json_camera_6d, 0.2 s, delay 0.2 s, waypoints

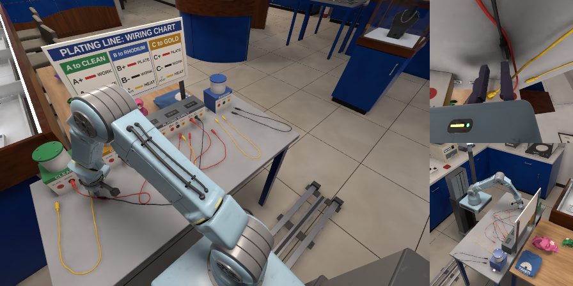R -463 192 758, -26 64 72, -15 71 -69, 22. Base. Camera 715, 0 -69 -73
{"arm": {"position": [-0.463, 0.192, 0.758], "rotation": [0.953, 0.288, 0.093, -0.148, 0.711, -0.687], "gripper": 0.022}, "base": [0.000, 0.000, 0.000]}

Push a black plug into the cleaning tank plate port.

{"arm": {"position": [-0.465, 0.205, 0.754], "rotation": [0.952, 0.293, 0.088, -0.156, 0.710, -0.687], "gripper": 0.022}, "base": [0.000, 0.000, 0.000]}
